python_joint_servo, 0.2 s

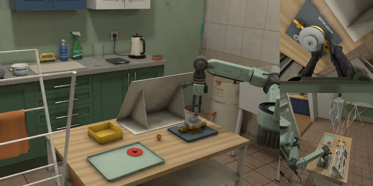R joints 85 105 -75 104 -72 100 0, 630 -243 104, 0 0 -100, 37 -93 0, 21. Torso joints 618. Base. Camera 95 1178 681, 50 -81 -31, -85 -53 3
arm.servo_j([1.487, 1.826, -1.317, 1.807, -1.262, 1.747, -0.001])
arm.gripper.move(0.021)
torso.move(0.618)
base.move(0.000, 0.000, 0.000)

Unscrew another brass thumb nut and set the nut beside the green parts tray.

arm.servo_j([1.483, 1.808, -1.305, 1.807, -1.275, 1.762, -0.520])
arm.gripper.move(0.017)
